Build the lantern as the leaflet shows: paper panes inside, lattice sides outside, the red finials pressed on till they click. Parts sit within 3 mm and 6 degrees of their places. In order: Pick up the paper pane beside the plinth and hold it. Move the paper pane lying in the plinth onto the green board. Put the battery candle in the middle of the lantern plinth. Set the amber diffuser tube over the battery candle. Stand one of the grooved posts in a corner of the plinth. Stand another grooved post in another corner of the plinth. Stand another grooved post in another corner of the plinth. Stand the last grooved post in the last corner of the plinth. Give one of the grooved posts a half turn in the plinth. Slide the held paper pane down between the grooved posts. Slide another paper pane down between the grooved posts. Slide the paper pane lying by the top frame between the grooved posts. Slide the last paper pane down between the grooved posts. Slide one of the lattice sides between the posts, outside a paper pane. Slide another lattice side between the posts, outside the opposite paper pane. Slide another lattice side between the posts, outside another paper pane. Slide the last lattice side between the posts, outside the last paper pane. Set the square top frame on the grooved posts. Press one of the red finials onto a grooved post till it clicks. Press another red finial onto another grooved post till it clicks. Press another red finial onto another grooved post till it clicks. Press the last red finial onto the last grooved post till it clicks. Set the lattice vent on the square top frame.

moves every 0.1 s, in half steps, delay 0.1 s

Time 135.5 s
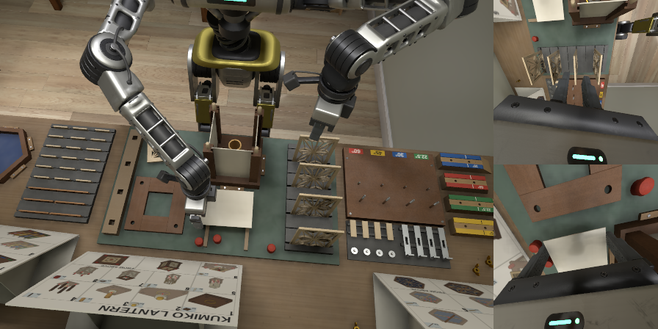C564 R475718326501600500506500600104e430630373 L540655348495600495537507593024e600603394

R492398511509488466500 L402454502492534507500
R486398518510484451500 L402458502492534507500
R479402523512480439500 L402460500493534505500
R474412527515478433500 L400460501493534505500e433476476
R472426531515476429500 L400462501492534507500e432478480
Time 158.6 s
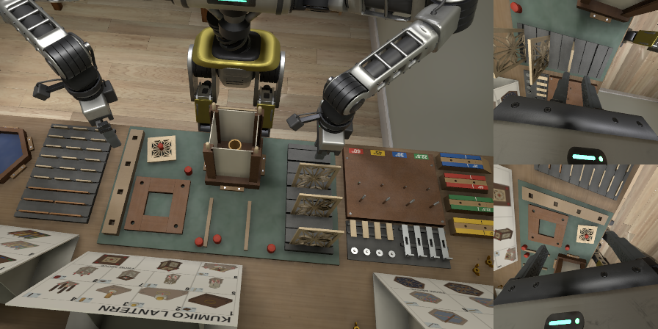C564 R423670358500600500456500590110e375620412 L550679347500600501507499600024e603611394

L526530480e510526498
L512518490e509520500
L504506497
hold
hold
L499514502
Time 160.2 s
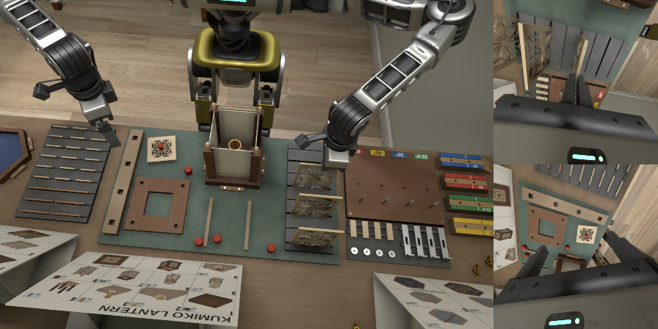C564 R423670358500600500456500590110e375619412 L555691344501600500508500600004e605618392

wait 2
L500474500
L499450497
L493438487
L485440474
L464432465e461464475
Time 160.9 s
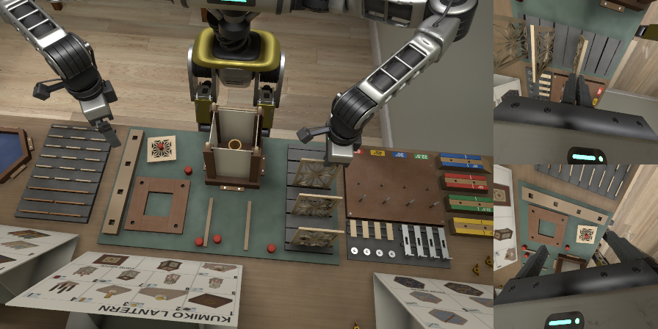C564 R423670358500600500456500590110e375619412 L554683343501600499508501600004e605615393

L444426466e447458467
L428422473e441458466
L423424484e441460471
L421426492e440462477
L418430497e438464481
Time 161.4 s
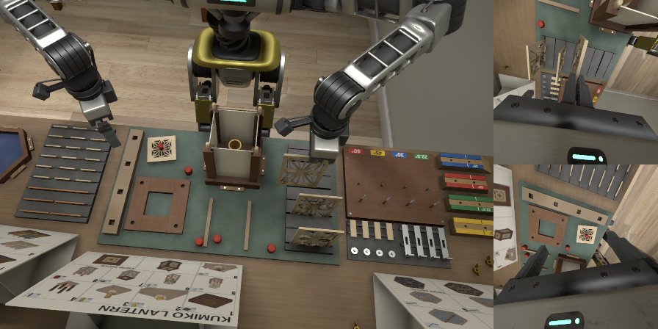C564 R423670358500600500456500590110e375619412 L539663335501600500508500600004e591605385

L417430503499500502500e436464484
L416432510e436464489
L415436516
L414440522
L419448529
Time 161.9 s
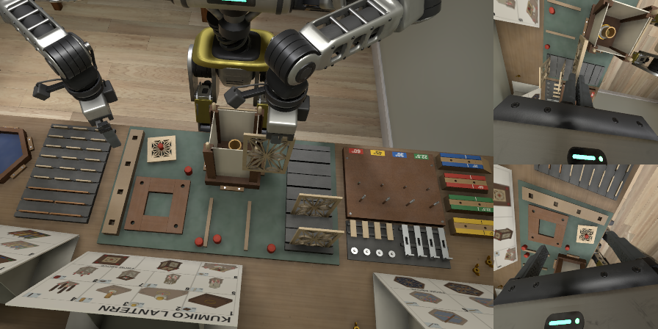C564 R423670358500600500456500590110e375619412 L516644337500600499508501600004e573595381

L428460537
L448482543
L469500542
L487510529
L497516514
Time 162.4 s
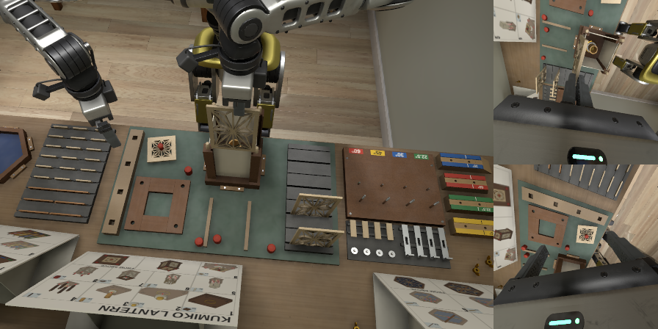C564 R423670358500600500456500590110e375619412 L500636347500600499508501600004e562590382

L500512504
hold
hold
L500502500
L500506500e500496504
L501510498
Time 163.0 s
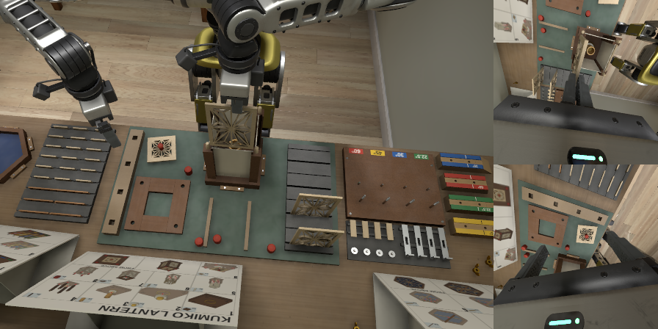C564 R423670358500600500456500590110e375619412 L499638349500600499508501600004e563590381

L500510500
L500510500
L500510500
L500512500
L500512500
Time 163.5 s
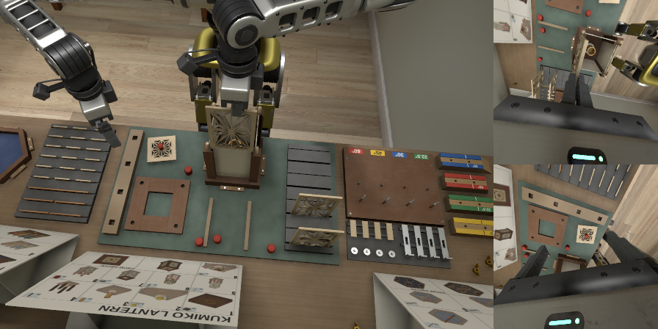C564 R423670358500600500456500590110e375619412 L499641349500600499508501600004e563591382

L501512498
L501510498
L500510500
L500510500
L500512500
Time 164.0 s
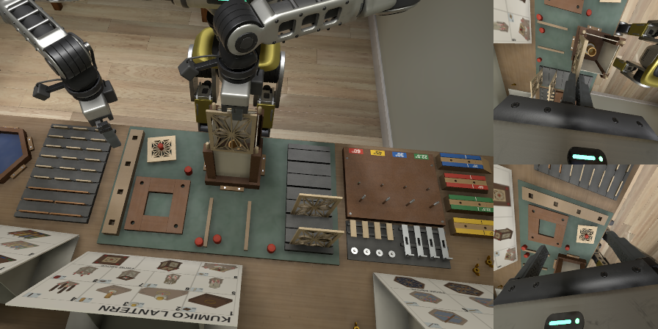C564 R423670358500600500456500590110e375619412 L499644349500600499508501600004e564592381

L500500500
hold
hold
hold
hold
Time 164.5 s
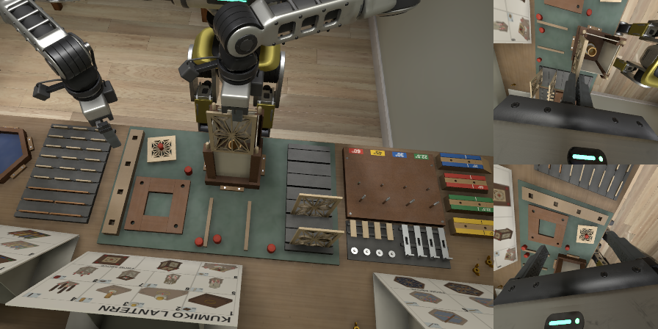C564 R423670358500600500456500590110e375620412 L499644348500600499508501600004e564592381

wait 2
L500496504500498500500
L501492507500496500500
L501494503
L501498498500502500500
hold
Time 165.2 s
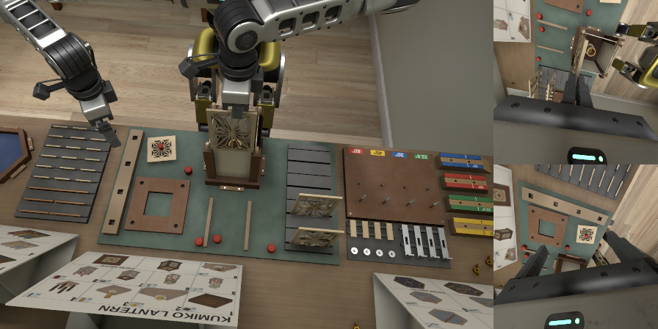C564 R423670358500600500456500590110e375619412 L499643349500600499506501600004e564591381

hold
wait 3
L497500496500504500500
L494500494
L496500498
L504502502500498500500
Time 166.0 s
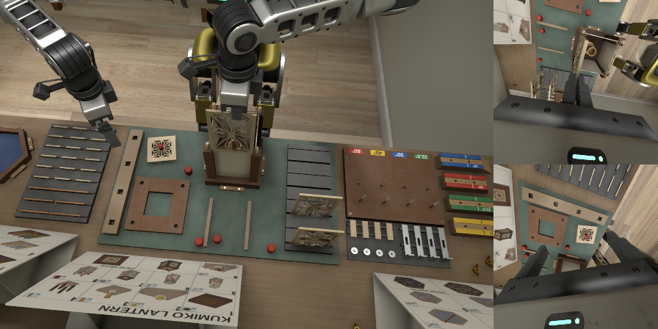C564 R423670358500600500456500590110e375619412 L499643348500600499509501600004e563592381

hold
L502500501
hold
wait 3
L500504500
L500508500
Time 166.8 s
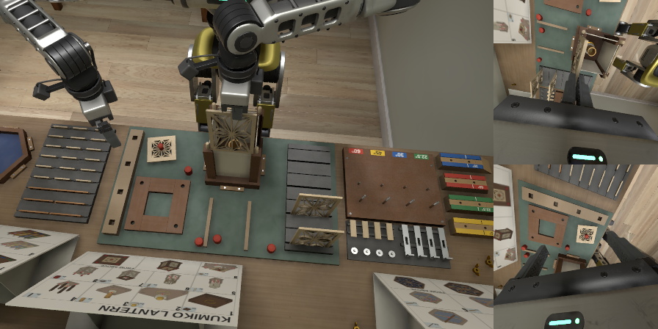C564 R423670358500600500456500590110e375619412 L499644349500600499508501600004e564592381

L500510500
L500510500
L500508500
L500508500
hold
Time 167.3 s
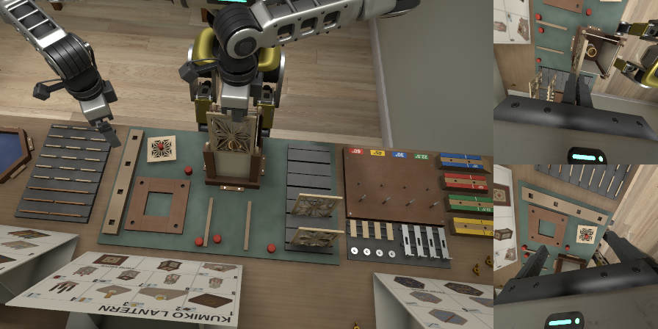C564 R423670358500600500456500590110e375619412 L499646349500600499508501600004e564592380

hold
hold
L500526500
L500554500
L501566498
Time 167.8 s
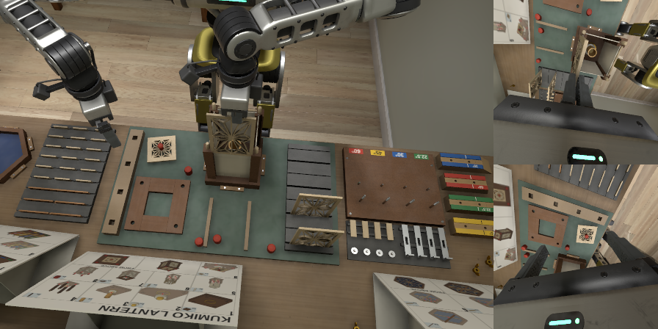C564 R423670358500600500456500590110e375619412 L499649349500600499508501600004e564593380

L501564498
L500562500e501518489
L499562502e498516490
L500564500
L500562500
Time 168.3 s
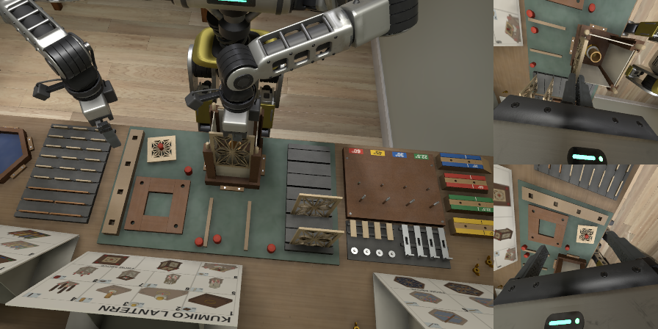C564 R423670358500600500456500590110e375620412 L499666349500600499508501600004e565599376

L500558500
L500552500
L500540500
L500524500
L500510500
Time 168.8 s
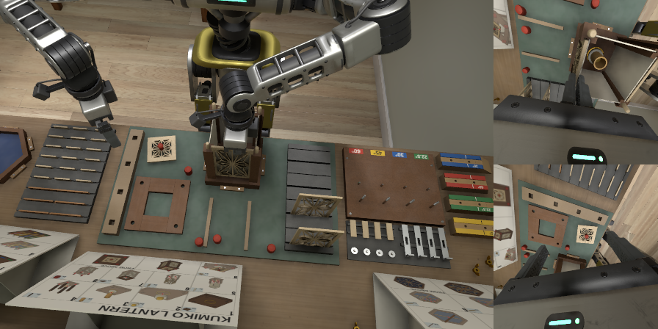C564 R423670358500600500456500590110e375619412 L499681349500600499508501600004e564606373

hold
hold
L500500500500500500512
hold
hold
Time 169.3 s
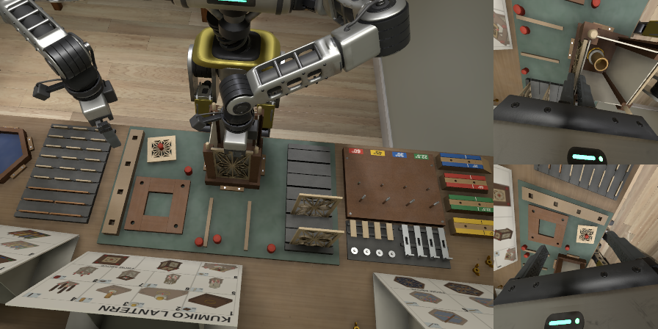C564 R423670358500600500456500590110e375619412 L499682349500600499508501600016e564606372

hold
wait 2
L505470498
L517442493500500500508
L548448478
L579472462e559496520
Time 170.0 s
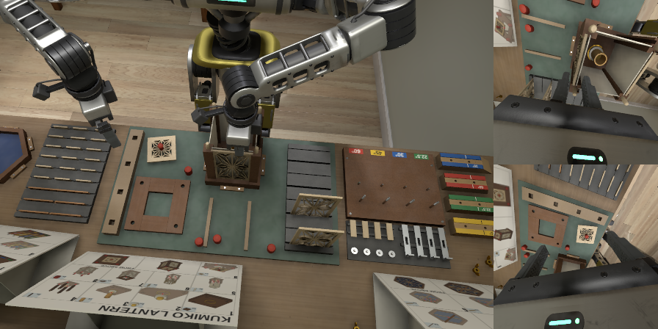C564 R423670358500600500456500590110e375619412 L502675347500600499508501600024e566604374

L595490453e564504520
L598500452e562514519
L598508452e556520518
L598514452e550522517
L598520452500498500500e544524514
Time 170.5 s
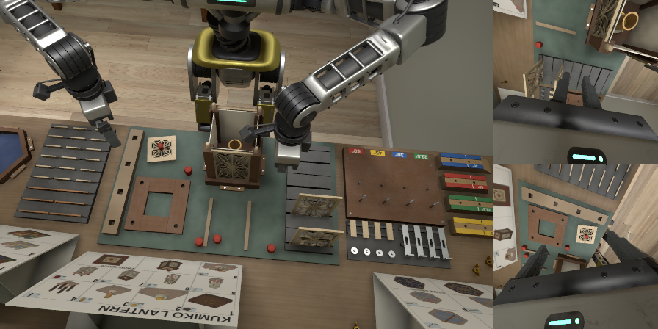C564 R423670358500600500456500590110e375620412 L528673335500600499508501600024e582606379

L594524455e537526511
L585528459e528526506
L572532466e520524504
L553534473500500500500
L534534482
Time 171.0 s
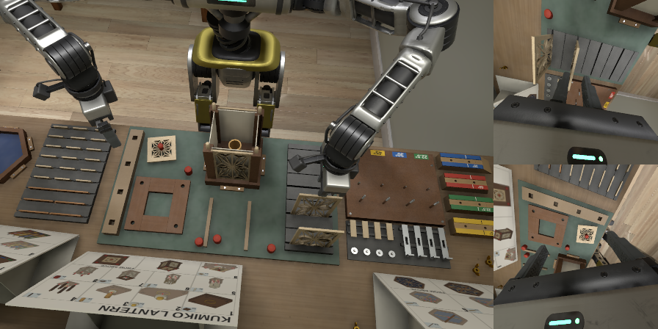C564 R423670358500600500456500590110e375620412 L551681324500600500507500600024e592613382

L516520491
hold
hold
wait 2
L499514502501500498500
L498528504502500496500
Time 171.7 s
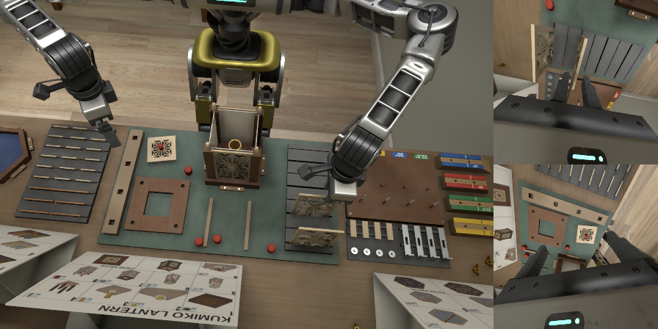C564 R423670358500600500456500590110e375620412 L554685323500600500507500600024e593616382

L498532504
L499528502
L500516500
hold
L500500500
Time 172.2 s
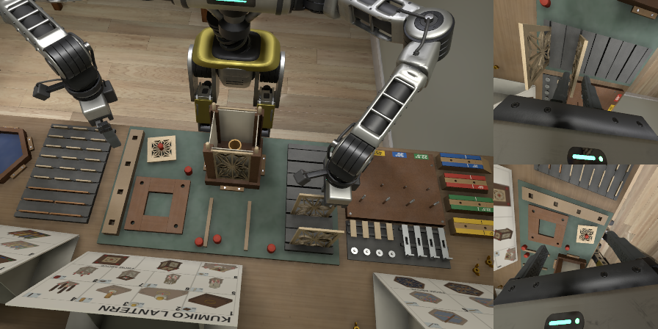C564 R423670358500600500456500590110e375620412 L553691323501600501507499600024e592618380

L500500500500500500476
hold
L500500500
hold
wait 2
L500476500
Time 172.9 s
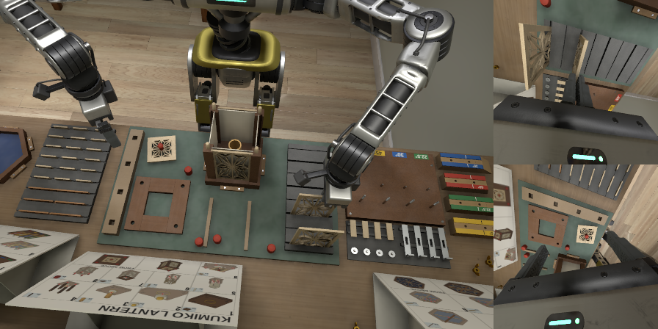C564 R423670358500600500456500590110e375620412 L553691323501600501507499600004e592618380

L499452502500502500500
L495440504500506500500
L490436511500516500500
L477430522500536500500e500466513
L461424536500554500500
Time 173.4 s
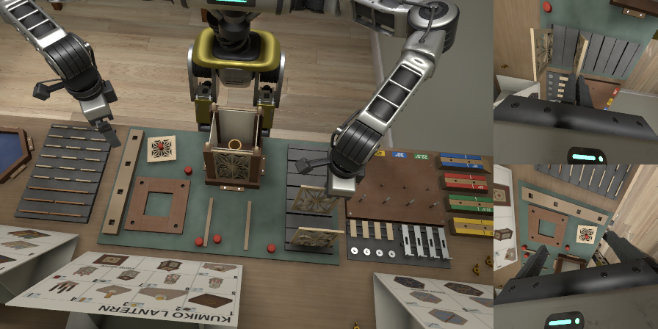C564 R423670358500600500456500590110e375620412 L552679324501600500513500599004e593614382

L451424546500562500500
L446426551500562500500
L445430552500562500500
L445432552500562500500
L444434554502562501500e481468506
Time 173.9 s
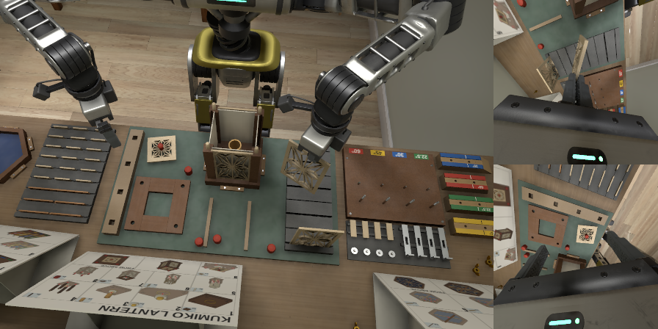C564 R423670358500600500456500590110e375620412 L540659336501600499564500577004e592605386

L441434555502564501500
L441438557500564500500
L441442555500564500500
L445450552500560500500
L450460548500552500500e472478497
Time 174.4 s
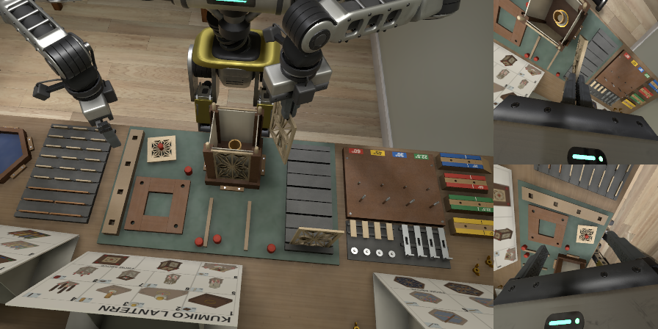C564 R423670358500600500456500590110e375620412 L524642351500600498596500527004e586597387

L459476539500542500500e476482499
L465492531502530501500e481490497
L479508518502516501500
L493518505
L500514500
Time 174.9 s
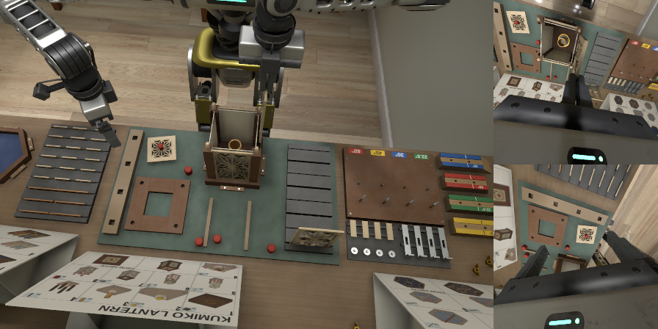C564 R423670358500600500456500590110e375620412 L513636361500600499600500493004e580594386

hold
hold
L504508497500498500500
L505518496500496500500
L501518498500498500500
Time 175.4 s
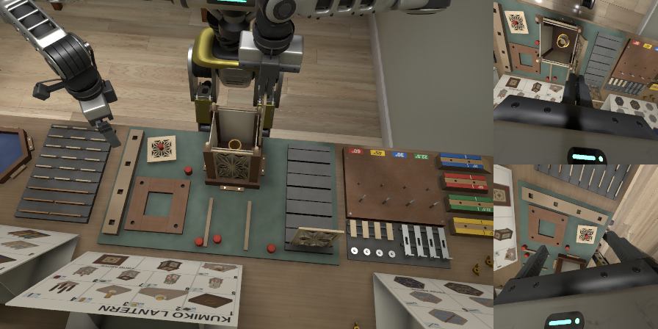C564 R423670358500600500456500590110e375620412 L514639361500600499600500493004e581595385

L497514501500502500500
hold
hold
L500500500
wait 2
L500502500
L500506500
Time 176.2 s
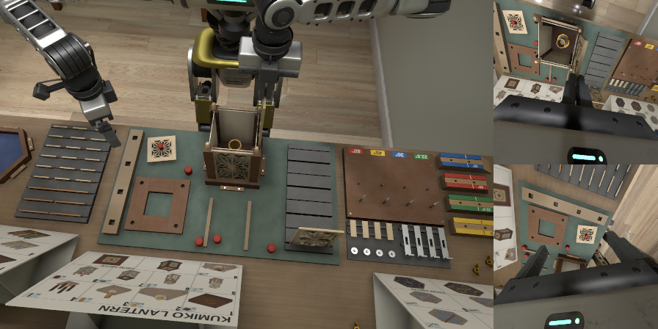C564 R423670358500600500456500590110e375620412 L513642361500600499600500493004e581596384

L500510500
L500510500
L500510500
L500510500
L500510500
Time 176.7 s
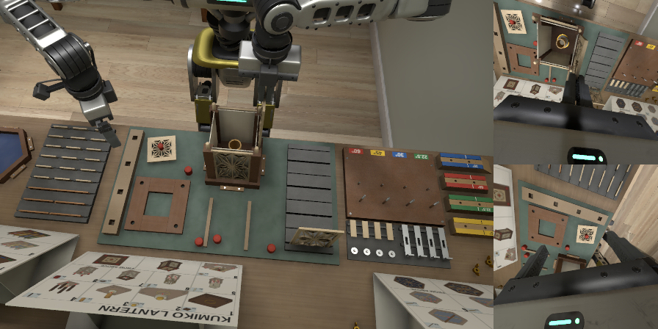C564 R423670358500600500456500590110e375620412 L513645361500600499600500493004e582597384

L500510500
hold
L500502500
hold
hold
L500528500
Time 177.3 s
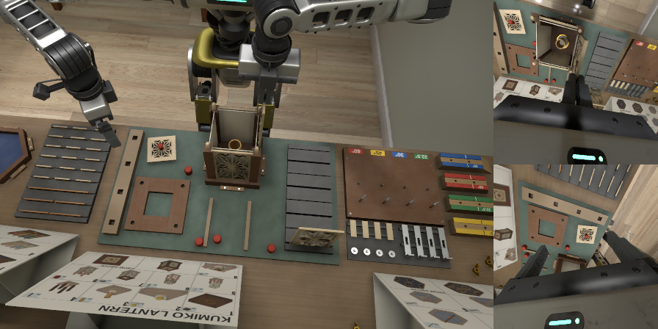C564 R423670358500600500456500590110e375620412 L513646361500600499600500493004e582598384

L500554500
L500564500e505518491
L500564500
L500564500
L500564500
